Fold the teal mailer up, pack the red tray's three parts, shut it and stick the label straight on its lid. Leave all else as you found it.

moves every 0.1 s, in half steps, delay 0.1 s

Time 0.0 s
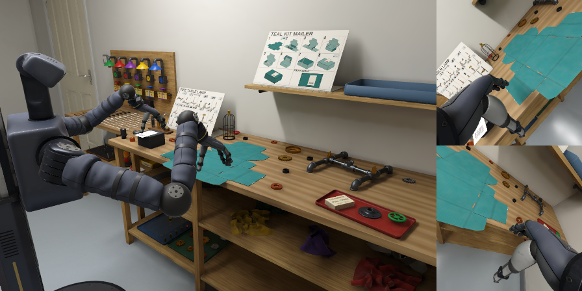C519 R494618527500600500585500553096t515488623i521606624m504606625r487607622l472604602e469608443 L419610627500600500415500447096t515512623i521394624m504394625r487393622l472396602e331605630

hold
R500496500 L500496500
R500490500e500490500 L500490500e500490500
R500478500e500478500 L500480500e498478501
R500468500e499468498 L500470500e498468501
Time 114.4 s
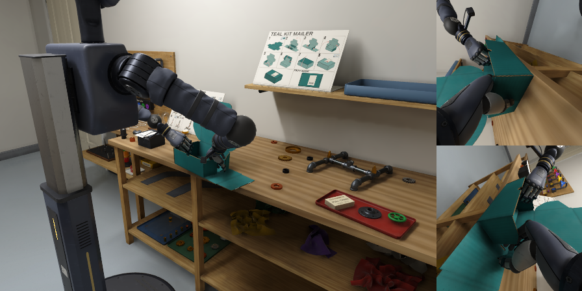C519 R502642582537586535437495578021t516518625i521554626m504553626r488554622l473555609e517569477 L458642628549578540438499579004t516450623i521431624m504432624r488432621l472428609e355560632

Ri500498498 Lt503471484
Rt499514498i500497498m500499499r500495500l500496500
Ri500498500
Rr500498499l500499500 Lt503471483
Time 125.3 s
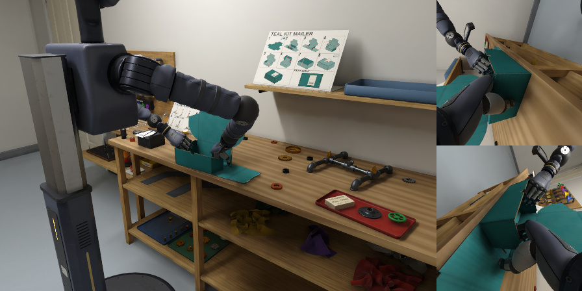C519 R506642592531587539422500563051t516515625i521581625m504581625r487582622l473584609e521557494 L458642629547578540437499577004t515454624i520434624m504435622r488434621l472428609e355559633

R501500496503498503500t495505499
R506500490504496505500t495504499 Lr500498500
R513500486505496505500t496502499 Lt500466481i501508498
R520500490
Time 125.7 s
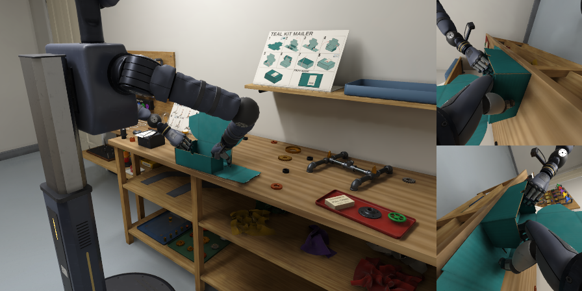C519 R507642591529587540422498562050t515516624i521581625m504581625r487582622l473584609e521559491 L458642629548578540437499578004t515453624i520434624m504435623r488432621l472428609e355559633

R525502499501496502500t496501499 Lr500503499
R523502514498492499500 Lt500467481r500504499
R517502524499490496500t497503500
R506500529499492498500 Lr500499500
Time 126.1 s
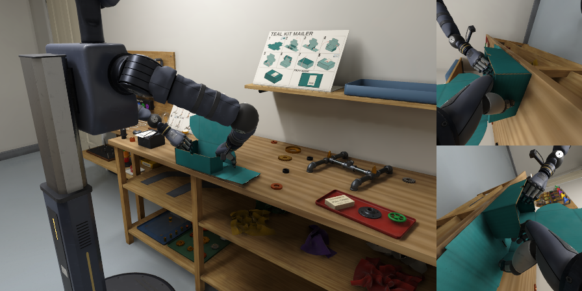C519 R512642590528587541420497560054t514512624i521581625m504581625r487582622l473584609e520562488 L458641629549578539438499578004t515453624i521433624m504435623r488433621l472428609e355560632

R492500531t498506500 Lm500501500r500497501
R480500533500498500500 Lt499468482
R473502530t498511499 Lt499467481r500501500
R476502525 Lm500501500r500501500
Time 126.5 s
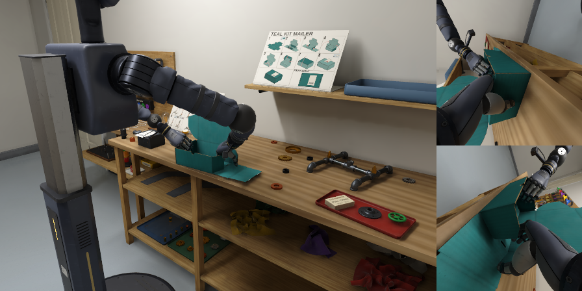C519 R511642595528587541419498558060t515506624i521581625m504581625r487582622l473584609e519564493 L458641629548578540437499578005t516454624i521434624m504435623r488432621l472428609e355559633

R481502520t497514499e497498519 Lt500465480
Rt497514500 Lr500499500
R494502510t497515500
Lt503463479i499509497
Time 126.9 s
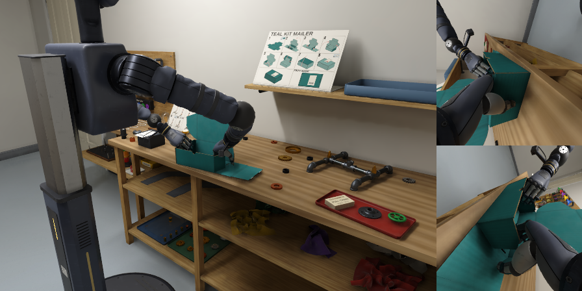C519 R508642598528587541419499558059t515508624i521581625m504581625r487582622l473584609e519562497 L458641629547578541437498577005t516456625i521435624m504436623r488433621l472428609e356558633

Rt497514499
R496504509501498502500t496513499 Lr500501500
R496504507499498504500
R498504501497496505500
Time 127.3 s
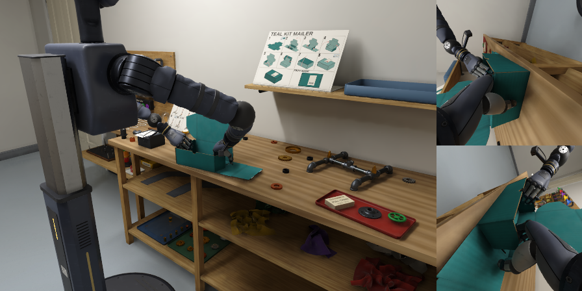C519 R508641598528587541419499558053t516513625i521581625m504581625r487582622l473584609e519562497 L458641630548577542438496579005t519456625i520435623m504436623r488432621l472428609e356558633

R500502492494496508500t495508499
R503498482489496511500 Lr500499500
R504494476485494514500t496502499
R505494474485494514500t497501499
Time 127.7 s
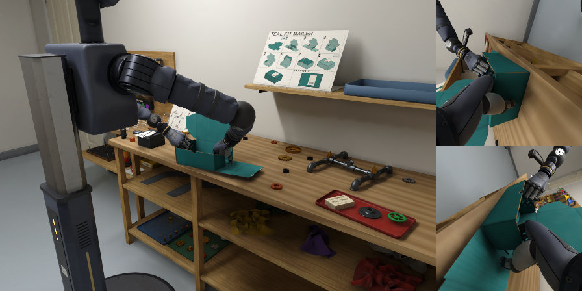C519 R508641595523590537418497557047t515519624i521581625m504581625r487582622l473584609e519562496 L458641630548578540437499577004t517455625i520435623m504436623r488433621l472428609e355559633

R504496476487496514500t497499499
R503498482491498511500t497498499 Lt503466480i500512496r500501500
R501500489495498505500t498497500
R499500496t498497500
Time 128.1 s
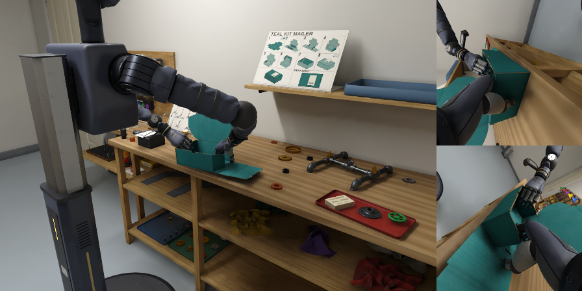C519 R509640590514595529417495556049t514517624i521581625m504581625r487582622l473584609e519561494 L459641628549578539438500578004t517452624i520433624m504435623r488432621l472428609e355560632

Rt499498500 Lt503468481m500503499
Rt499499500 Lr500499500
Rt499499500
Rt499500500
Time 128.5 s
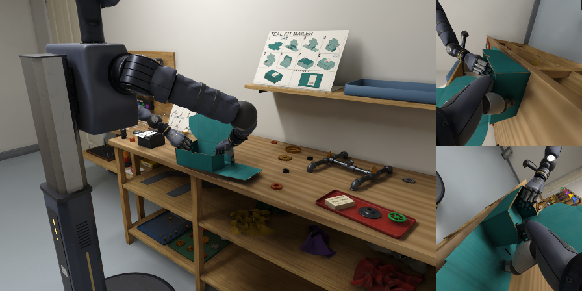C519 R509640590513595529417495555053t514513624i521581625m504581625r487582622l473584609e520561494 L459641628550578539439500579004t517452624i520433624m504435623r488433621l472428609e355561632

R497502497 L498508486
R493502490500502500500t499501500 L496508485501502498500r500501500
R487502483500504500500 L491508484501498498500e499496502
R483502478500506500500t500501500 L489508482t504467482i500515496m500505499r500504499l500502500e496496501
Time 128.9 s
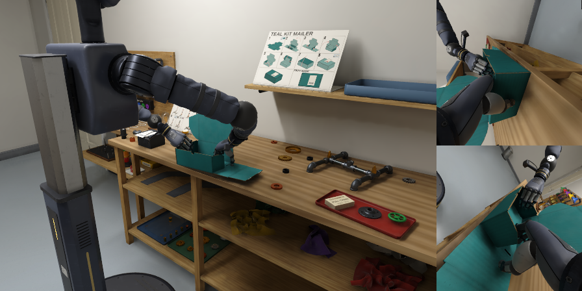C519 R508640589513595529417495556054t514512624i521581625m504581625r487582622l473584609e520561493 L459641627550578539438500579003t517452624i520432624m504435623r488432621l472428609e355560632

R480504474498508501500 L488508480501498498500e486512494
R480502472498508501500 L489506482502496499500e475528484
R478504473500508500500 L488506487502494499500t505467482i501518495m501509497r500503500l500502500e469536479
R480502472500508500500t501500500 L487506491503494497500
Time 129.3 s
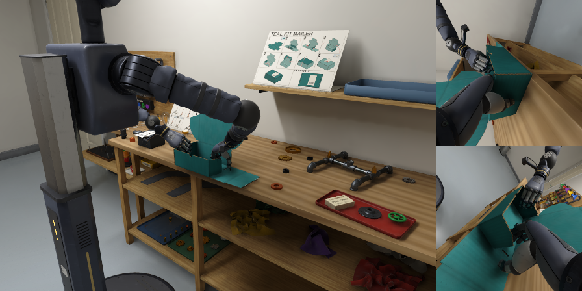C519 R504641583515595527420495560054t514512624i521581625m504581625r487582622l473584609e521559488 L457641624548578540436500577003t516451624i520432624m504433624r487434621l472430609e352562631

R480502472500506500500e508484483 L487506491503494497500
R480502474500506500500e508480483 L487508491502494499500
R480504474500508500500e506484486 L487508491502494499500t505466481r500504499l500501500
R480502474501508502500e506484484 L487508491502494499500
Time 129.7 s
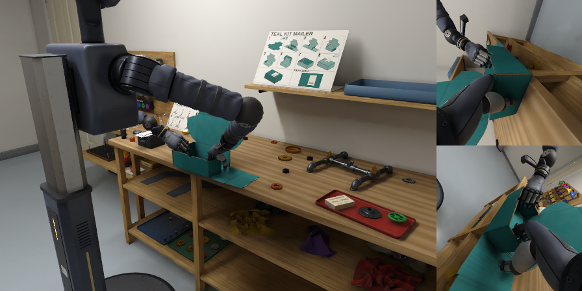C519 R500641578517595527423495564054t515512624i521581625m504581625r487582622l473584609e523556484 L455641622547577543432500574003t517451624i521432624m504434624r487435621l472431609e347568627

R484502480 L490508493502494499500
R490502486500504500500 L491508496
R494502493 L493508498
R498500499
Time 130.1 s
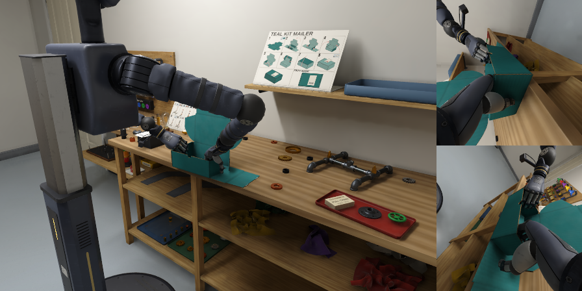C519 R497642573517595527426494568054t515512624i521581625m504581625r487582622l473584609e524553482 L453641621546577545430500571003t517451624i521432624m504434624r487435621l472432609e343571624

hold
hold
R510500506500496500500
R520500511501492498500
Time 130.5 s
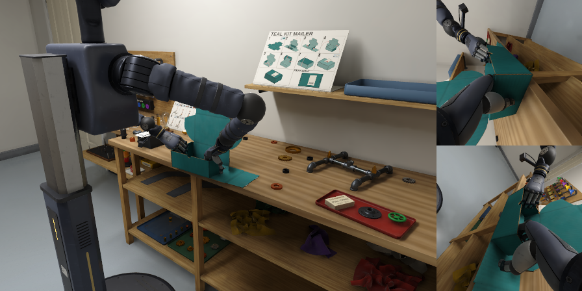C519 R497642573517595526427495568054t515512624i521581625m504581625r487582622l473584609e524553481 L453641621546577545430500571003t517451624i521432624m504434624r487435621l472432609e343571624

R533500520503490497500 Lt506467481i499518494m500510496
R538498525505488495500
R539498529506486492500
R537500529508488492500
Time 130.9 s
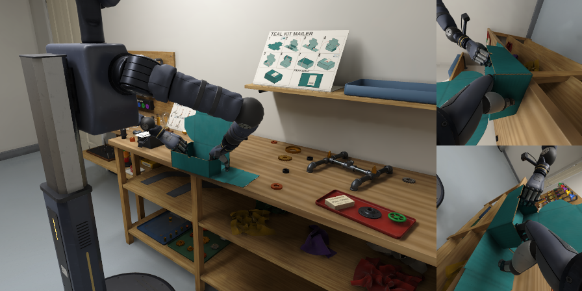C519 R503641577518594530421495561054t515512624i521581625m504581625r487582622l473584609e523556482 L453641621546577545430500571003t517451624i521433624m504434624r487435621l472432609e343571624

R533502530509490489500e494514516
R527504530511492487500e495512518
R515504531509494489500e495510518
R498504530508496492500
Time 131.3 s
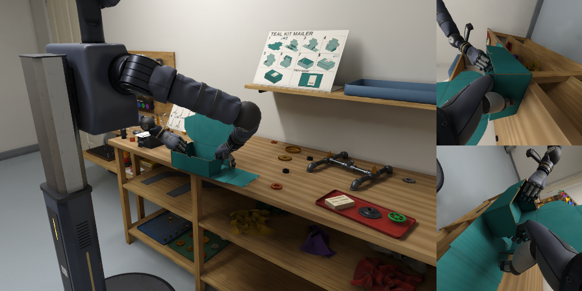C519 R510642584523590538417498555054t515512624i521581625m504581625r487582622l473584609e521560485 L453641621546577545430500571003t517451624i521433624m504434624r487435621l472432609e343571624

R483502530507500494500 Lt507467482r501503499
R476500525505502496500
R477500521504502499500
R483500515
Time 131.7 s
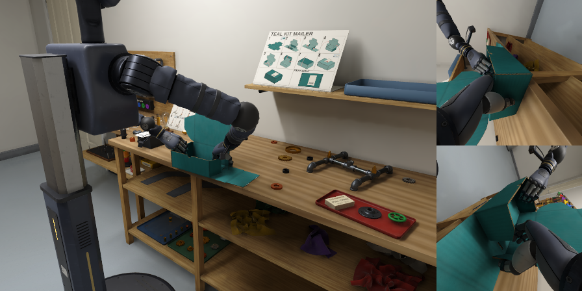C519 R507642590526587542417498555054t515512624i521581625m504581625r487582622l473584609e520561489 L453641621546577545430500571003t517451624i521433624m504434624r488435621l472432609e343571624

R490500509502500499500
hold
hold
hold
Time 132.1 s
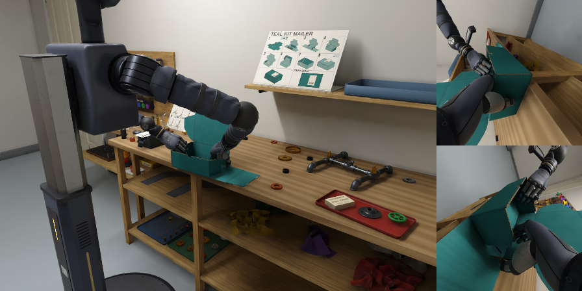C519 R505642591526586543417498555054t515512624i521581625m504581625r487582622l473584609e520561491 L453641621546577545430500571003t517451624i521433624m504434624r488435621l472432609e343571624

Rt500509500i500492500m500492500r500492500l500491500
Rt500512500i500488500m500488500r500488500l500487500
Rt500512500i500488500m500488500r500488500l500488500
R499502498501500502500t500510500i500488500m500488500r500487500l500488500
Rt500509500i500490500m500495500r500495500l500495500
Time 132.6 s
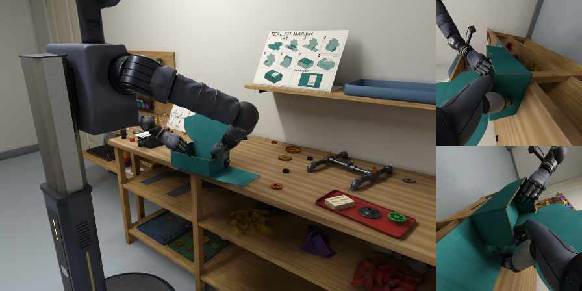C519 R505642591526586543417498555033t515522624i521570625m504570625r487571622l473572609e520561491 L453641621546577545430500571003t517451624i521433624m504434624r488435621l472432609e343571624

Rt500509500i500495500m500495500r500494500l500495500
Rt500503500i500497500m500496500r500496500l500496500
R498500501501502502500t500503500
Rt500503499i500497499m501499499r500494500l500494500 Lt508467482m500510496r500504499
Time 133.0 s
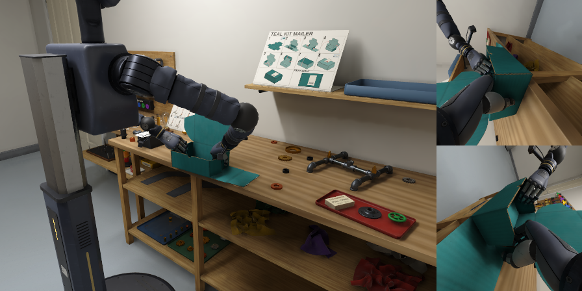C519 R505642591525587543417497555016t515531624i521562625m504563626r487563622l473565609e520562490 L453641621546577545430500571003t517451624i521433624m504434624r488435621l472432609e343571624

R499500498t501511497i499493498m501498499r500494500l500494500
Rt501514496i499492498m500497499
R500500500502500501500t501510496l500498500 Lr500502499
R498500501t499494502i501505502m500501501r500505500l500505500
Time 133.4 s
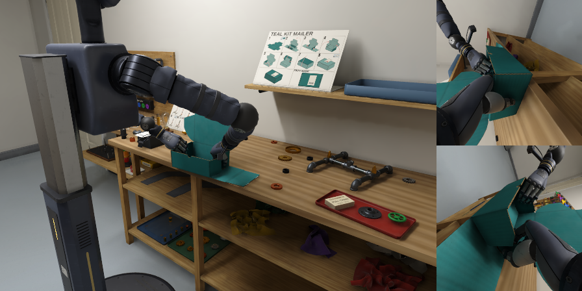C519 R505642591525587543417496556004t516539622i520555624m504560625r487556622l473558609e520562490 L453641621546577545430500571003t517452624i521433624m504434624r488436621l472432609e343571624

Rt499491503i501506502
R500500500t499491503i501506501
R500500500t500497501i500502500
Rt500501500
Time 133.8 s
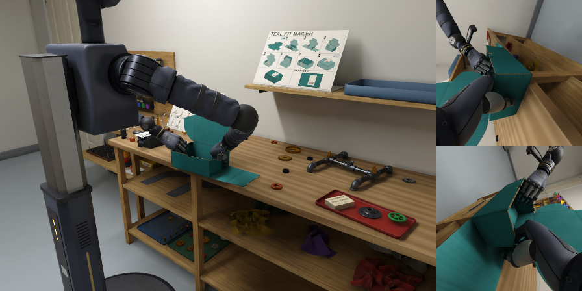C519 R505642591524586544417495556013t515532625i521561626m504560625r487561622l473562609e520563489 L453641621546577545430500571003t518452624i521433624m504434624r488435621l472432609e343571624

Ri500499500
Ri500499500
hold
Rt502512498i500493499m500492498r500508500l500508500
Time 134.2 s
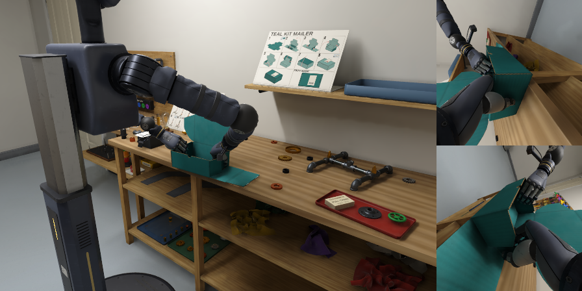C519 R505642591524586544417495556013t515533625i521561626m504560625r487561622l473563609e520563489 L453641621546577545430500571003t518452624i521433624m504434624r488435621l472432609e343571624

Rt503521495i499485494m500486492r501508499l500512500
Rt503521495i499486494m501486492r501509499l500512500
Rt503521493i499488494m501487491r500509500l500508500 Lt508468483m500510495r500503499
Rt503524491i499486493m501487491
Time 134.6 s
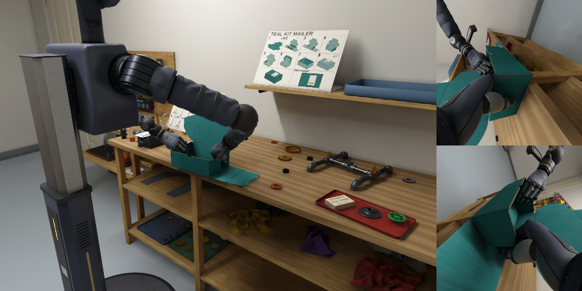C519 R505642591524586544417495556000t516540624i521554624m504553622r488569621l473574609e520563489 L453641621546577545430500571003t518452624i521433624m504434624r488435621l472432609e343571624

Rt502525489
Rt502524489
Rt501521490 L498508501
Rt500519491
hold
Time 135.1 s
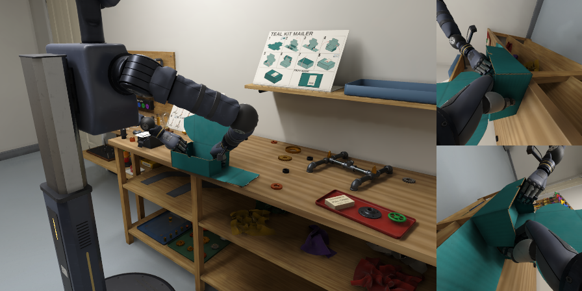C519 R505642591525586544417495556000t516541624i521554623m504553622r487575622l473577609e520563489 L453641621546577545430500571003t518452624i521433624m503434623r487435621l472432609e343571624

hold
hold
R500500500502500499500
R498502501504500499500
R496504499505500496500
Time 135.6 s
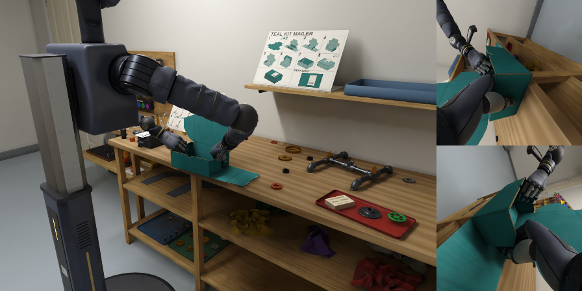C519 R505642591525586545417495556000t515540624i521553623m504552621r487575622l473577609e520563489 L453641621546577545430500571003t518452624i521433624m503435623r487436621l472432609e343571624

R495504497507500496500
R495504497509500495500
R493506498509500495500
R494506500507500494500
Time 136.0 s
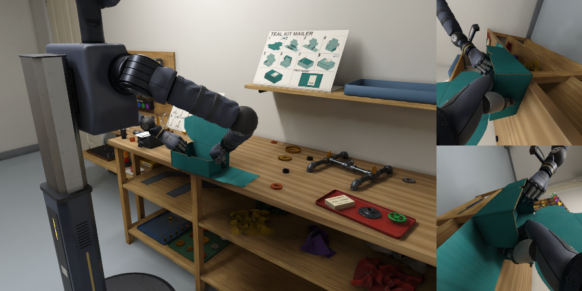C519 R504643590527583548417495556000t515540624i521553623m504552621r487575622l473577609e519564487 L453641620546577545430500571003t517452624i521433624m503434623r487435621l472432609e343571624

R494506500507500494500 L498508501500498500500
R494506500509500493500
R495508497509500493500
R495506497
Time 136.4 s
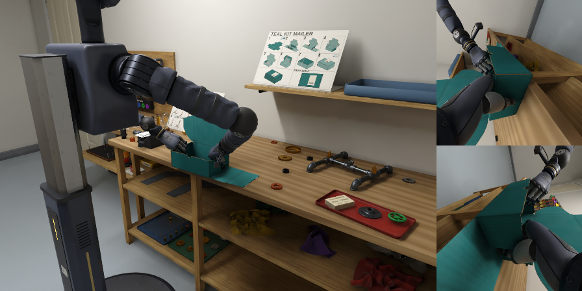C519 R503644591531579553417495556000t515540624i521553623m504552621r487575622l473577609e519565486 L453641620546577545430501571003t517452624i521433624m503434623r487435621l472432609e343572624

R496504499503498497500
hold
hold
hold
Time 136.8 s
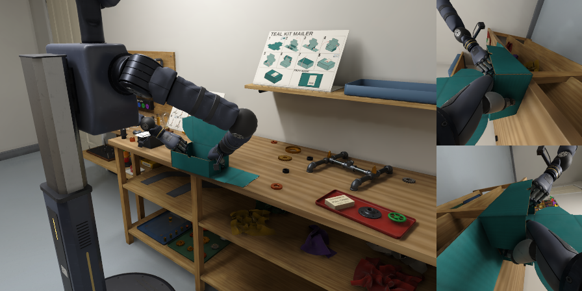C519 R503644590533577555417496555000t515540624i521553623m504552621r487575622l473577609e519565485 L453641620546577545430501571003t517452624i521433624m503434623r487435621l472432609e343571624

Lt508468483i499518493
R496502501e491516490
Re485528483
Re482532480
R498502499e483530482
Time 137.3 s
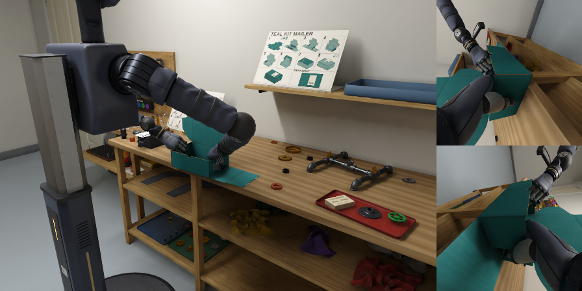C519 R503644590533577555417496555000t515540624i521553623m504551621r487575622l473577609e517568484 L453641620546577545430501571003t517452624i519433624m503434623r487435621l472432609e343571624

hold
hold
R498502501
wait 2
R498502499502502499500 L499506502502500499500
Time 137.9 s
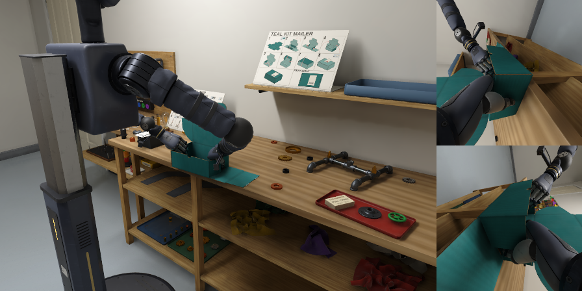C519 R503644590533577555417496555000t515540624i521553623m504551621r487575622l473577609e515572482 L453641620546577545430501571003t517452624i519433624m503434623r487435621l472432609e343571624

R495502497 L501506504
R495502495502504499500 L504506505502502499500
R494502493503506497500 L504506507502504499500
R492502494503508497500 L507506509502504499500
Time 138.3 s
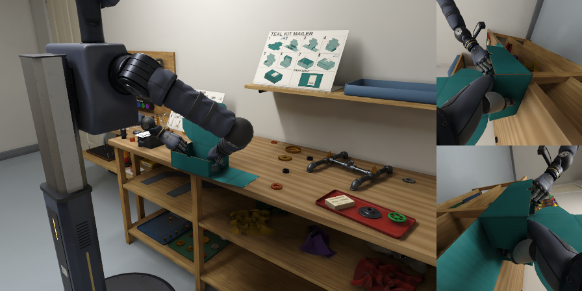C519 R503644590535576555418496557000t515540624i521553623m504551621r487575622l473577609e515572481 L453641620546577544431500572003t517452624i519433624m503434623r487435621l472432609e344570625

R492502494504508499500 L510506512502504499500
R492502494504508499500 L510506512
R494502493503508497500 L510506514502502499500
R492502494505508496500 L510504512502502499500
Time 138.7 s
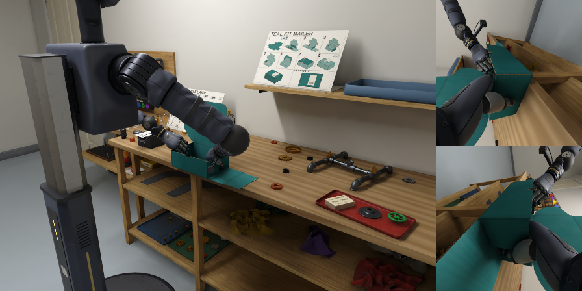C519 R502645588540574555422496562000t516540624i521553623m504551621r487575622l473577609e512576477 L454641621547578542433500575003t517452624i519434624m503435623r487435621l472432609e347567628

R494502493505506496500 L510504512501502498500
R496502495503506497500 L509504510501502498500
R497502497 L509504510
hold
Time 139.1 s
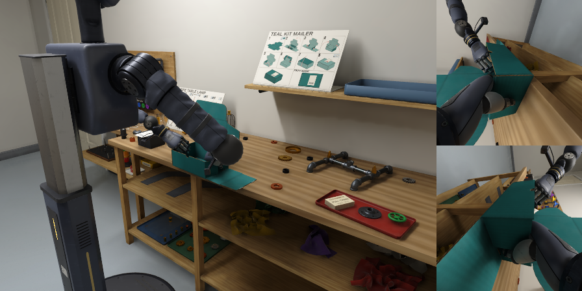C519 R501645587544572554425496566000t516540624i521553623m504551621r487575622l473577609e507582472 L456641622548577541435500576003t517452624i519434623m503435623r487435621l472432609e350564630

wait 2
L503504503t507471485i500514496m501510496r500502500
L504506501t506475488i500512497m501508496
L504506501499496498500t505478491i500510498m501508497r500501500
R498502501502500499500 L506508498499494498500t505480491m501507497
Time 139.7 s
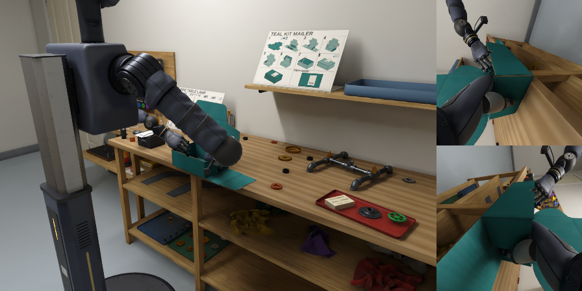C519 R501645586544572554425496566000t516540624i521553623m504551621r487575622l473577609e506583472 L456641623548577541435500576003t517453625i519434623m504435623r487435621l472432609e350564630

L505510496500494500500t504480492i500508498m500506498
L505512496500494500500t504481492i500507498m500505498
R501502502 L505516496500494500500i500506498
L505522496t505481493i500505499
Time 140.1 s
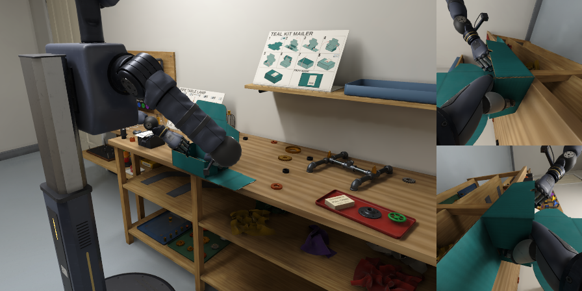C519 R501645586544571554425496566000t516539624i521553623m504551621r487575622l473577609e506583471 L456642622547577543433500574004t516454625i520435624m504435623r487435621l472432609e348568627

L503534497t505481493m500504499
L504544499t502479491i501502500m500499501
L502550499t502478491i501501500m500498502
L500554500
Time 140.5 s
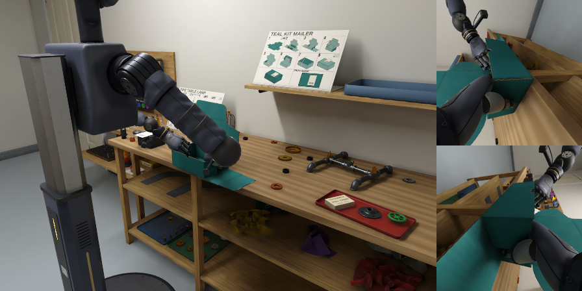C519 R500645586544571554425496566000t516539624i521553623m504551621r487575622l473577609e506583471 L456643622547577544431501573005t515456625i519436623m504436622r487435621l472432609e348570626

L501556502t504478492
L501554502
hold
hold
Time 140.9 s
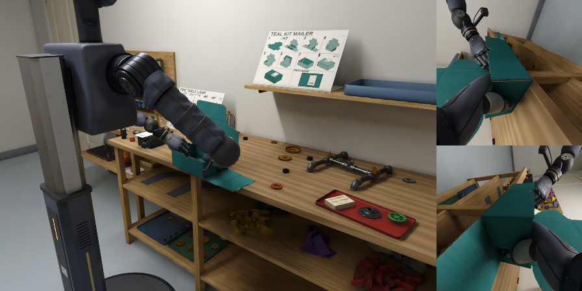C519 R500644586544571555425496566000t517539624i521553623m504551621r487575622l473577609e505584471 L456644621545579542430502572006t510456625i520436624m504434624r487435621l472432609e350569627

Lt507478492
L501548504
L501534504
L501522504
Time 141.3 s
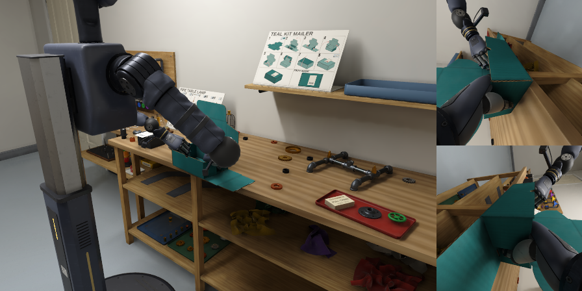C519 R500644586544571555425496566000t517539624i521553623m504551621r487575622l473577609e505584471 L456644621545579542430501572006t510456625i520436624m504434624r487435621l472432609e350569627

L503510503
L502504501
L504502501
Lt504480492
